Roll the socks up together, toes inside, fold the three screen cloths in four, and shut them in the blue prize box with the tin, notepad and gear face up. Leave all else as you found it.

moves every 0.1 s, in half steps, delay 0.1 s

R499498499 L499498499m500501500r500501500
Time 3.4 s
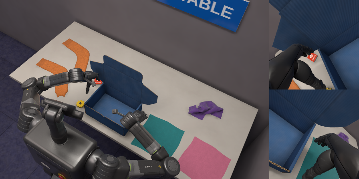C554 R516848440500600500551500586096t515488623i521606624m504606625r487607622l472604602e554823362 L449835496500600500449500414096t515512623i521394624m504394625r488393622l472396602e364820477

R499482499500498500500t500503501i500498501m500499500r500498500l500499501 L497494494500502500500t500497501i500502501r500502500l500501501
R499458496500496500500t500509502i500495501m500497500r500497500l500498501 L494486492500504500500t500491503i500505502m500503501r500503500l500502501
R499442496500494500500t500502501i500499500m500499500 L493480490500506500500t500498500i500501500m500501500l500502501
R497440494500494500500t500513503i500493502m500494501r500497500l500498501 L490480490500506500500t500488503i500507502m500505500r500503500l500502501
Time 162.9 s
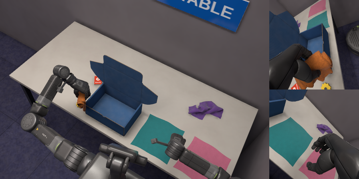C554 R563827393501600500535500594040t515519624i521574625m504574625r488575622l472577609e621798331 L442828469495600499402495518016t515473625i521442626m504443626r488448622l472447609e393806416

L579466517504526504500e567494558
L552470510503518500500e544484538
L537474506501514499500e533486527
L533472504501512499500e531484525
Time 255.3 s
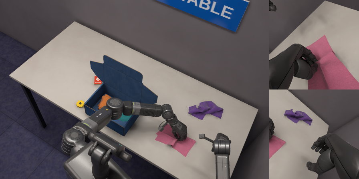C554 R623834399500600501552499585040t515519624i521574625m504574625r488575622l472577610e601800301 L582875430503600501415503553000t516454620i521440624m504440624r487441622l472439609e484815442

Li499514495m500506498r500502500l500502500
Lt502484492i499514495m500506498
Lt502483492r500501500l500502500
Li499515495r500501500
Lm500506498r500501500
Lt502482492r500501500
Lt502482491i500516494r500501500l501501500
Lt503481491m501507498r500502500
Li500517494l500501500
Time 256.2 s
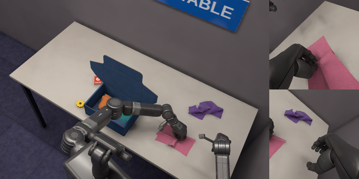C554 R623834399500600501552499585040t515519624i521574625m504574625r488575622l472577610e601800301 L582874430504600500415503553000t517454621i521441625m504442625r487445622l473443609e484815442

Ll500501500
Lt502480490r500501500l500501500
Li498517493m500508496l500502500
Lr500501500
hold
L497500500i500518493
L497498500
L497492500
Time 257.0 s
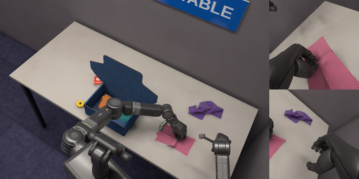C554 R623834399500600501552499585040t515519624i521574625m504574625r488575622l472577610e601800301 L582874430503600500415503553000t516454621i521441626m504442625r487447622l472445609e484815442

L497484500e500486506
L497478500
L497474500m500507497
L496472499t502479490
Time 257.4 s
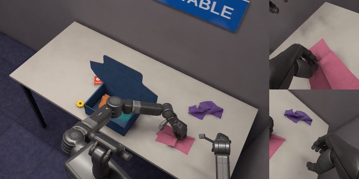C554 R623834399500600501552499585040t515519624i521574625m504574625r488575622l472577610e601800301 L581871430503600501415502553000t517454621i521441626m504443625r487447622l472445609e484812443

L497466500501500499500
L496460499r500501500
L492454497501500499500t502479489m501508497
L489448497501500499500i499519492l500501500
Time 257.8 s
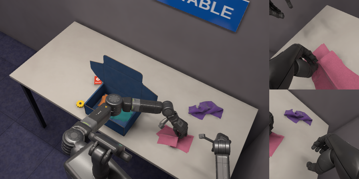C554 R623834399500600501552499585040t515519624i521574625m504574625r488575622l472577610e601800301 L581864429504600502415503553000t517453621i521440626m504442625r487448622l472445609e483808445

L490446496
L493464496501500499500
L496484499
hold
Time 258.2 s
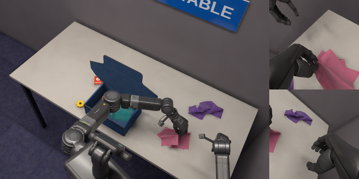C554 R623834399500600501552499585040t515519624i521574625m504574625r488575622l472577610e601800301 L580856429505600503415503553000t518453622i523441626m505443625r487448622l472446609e481805447

Lm500508496
L497498500
hold
L497510500
L500534503
L501548504e510520490
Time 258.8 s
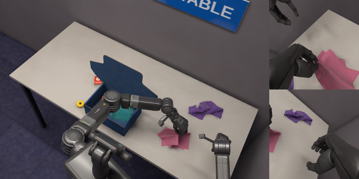C554 R623834399500600501552499585040t515519624i521574625m504574625r488575622l472577610e601800301 L580858429505600503415503553000t518453621i523441626m504443625r487448622l472446609e481807446

L501548504
L500540503
L500534500501500501500
L500524500
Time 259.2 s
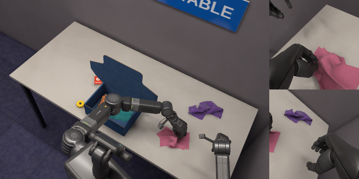C554 R623834399500600501552499585040t515519624i521574625m504574625r488575622l472577610e601800301 L581868430505600502415503553000t518453621i523441626m504443625r487448622l472446609e483811445

L499516501
L499506501t501483491i497517493m500506497r500499500l500498500
Lt499499498i498505497m500497499r500491500l499491501
L497498500t498518502i499492499m500488500r500486500l499485500
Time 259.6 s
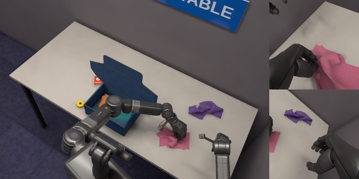C554 R623834399500600501552499585040t515519624i521574625m504574625r488575622l472577610e601800301 L581871430504600503415502553000t517453621i521440626m504443625r487447622l472445609e483812444

Lt498524503i500488500m500486501r500483500l500484500
Lt499523503i500487501m500489501r500488500
Lt499512501l501493499
Li500498500
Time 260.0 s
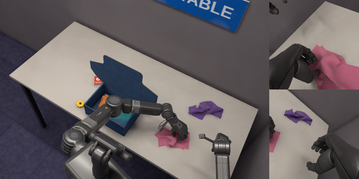C554 R623834399500600501552499585040t515519624i521574625m504574625r488575622l472577610e601800301 L581871430504600503415502553033t515477624i521429626m504429625r487429622l472428610e483812444

Lt500501500
L496490501500498500500t500502500i500498500m500497500r500497500l500497500
L494474500499492499500
L490458501497488500500t500504500i500496500m500496500r500495500l500496500
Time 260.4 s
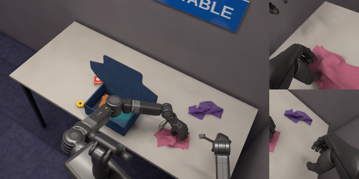C554 R623834399500600501552499585040t515519624i521574625m504574625r488575622l472577610e601800301 L581870430504600503414502552038t515479624i521427626m504427625r487426622l472424609e482811445

L487448501499488501500
L486450503499484501500
L486458503497476500500e480466520
L484466504497470500500
